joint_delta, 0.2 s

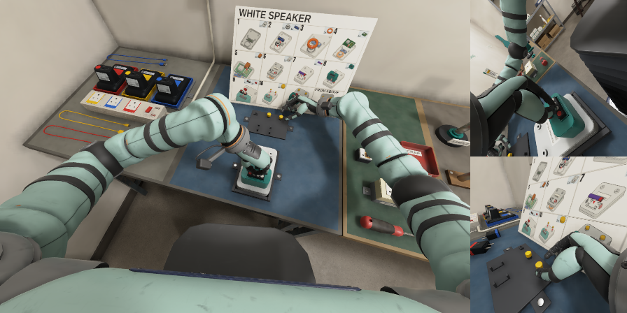R joints 44 36 -27 66 115 -60 14, 591 -142 29, -23 74 -63, 95 30 0, 14, tips 13 21 105, 13 58 106, 6 37 62. L joints 52 30 -49 122 99 -92 11, 320 -32 105, 0 -4 -100, 20 98 -4, 0, tips 13 -35 101, 15 -42 101, 6 -37 60. Torso joints 233. Base. Head 4 54. Camera 136 5 538, 46 4 -89, 7 -100 -1

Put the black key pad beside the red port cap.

R494491495504488512498499t500500499i500500500m500500499 L498500501502499501500524t500526504i498472505m500500502 B500500500
